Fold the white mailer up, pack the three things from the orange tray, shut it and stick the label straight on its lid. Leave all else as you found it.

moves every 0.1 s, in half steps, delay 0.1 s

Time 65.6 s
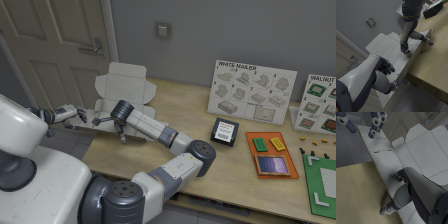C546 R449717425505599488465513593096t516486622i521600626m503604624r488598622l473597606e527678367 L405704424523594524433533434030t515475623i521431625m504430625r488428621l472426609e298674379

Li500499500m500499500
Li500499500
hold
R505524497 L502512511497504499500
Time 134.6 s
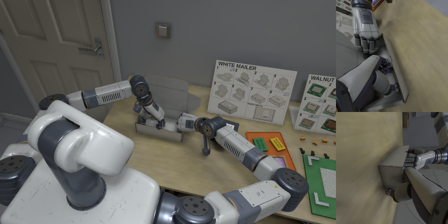C546 R522715436508572569401500511003t517540622i520559624m504558624r487556621l472558609e588669335 L482715432470595496405471512044t515482624i521424625m504424625r488423622l473421609e398665409

hold
hold
hold
hold
Rt500505499i500496499m500499500r500499500
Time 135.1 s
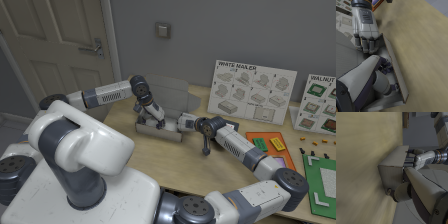C546 R522715436508572569401500511004t517540623i520560625m504558624r487557621l472558609e588669335 L482715432470595496405471512044t515482624i521424625m504424625r488423622l473421609e398665409

Rt500499500i500499500m500499500r500500501
Rt500498500i500502500m500502500r500502500l500502500
Rt500496500i500504500m500504500r500504500l500505500
Rt499487501i500512500m500512500r500511499l498514500
Rt499484501i500513500m500512500l498514500
Ri501508501m500509501r500509500l500510500
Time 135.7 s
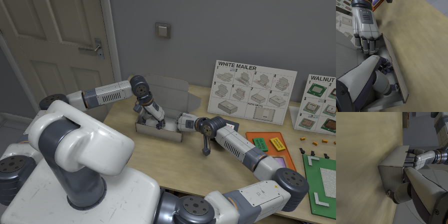C546 R522716436508572569401500511026t516528623i520570625m504568624r487566621l471570609e588669335 L482715432470595496405471512044t515482624i521424625m504424625r488423622l473421609e398665409

Rt499493501r500507500l502505500
hold
Ri500499500
hold
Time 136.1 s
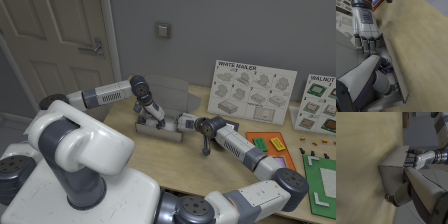C546 R522716436508572569401500511036t515521624i521572626m504572625r487573621l473575609e588669335 L482715432470595496405471512044t515482624i521424625m504424625r488423622l473421609e398665409

hold
R499492498494506502500
R500476496483516506500
R498462494475524509500
R497456492471528511500
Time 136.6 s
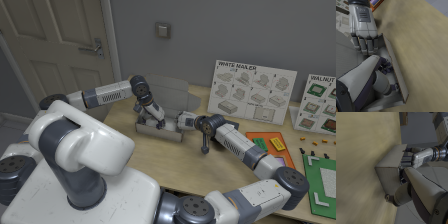C546 R522713435510576564402498518036t515521624i521572626m504572625r487573621l473575609e588668335 L482715432470595496405471512044t515482624i521424625m504424625r488423622l473421609e398665409

R495456492471530511500
R496458490470530512500
R497458492470528512500 L517500504500504500500
R500460493470528512500 L545502512500512500500
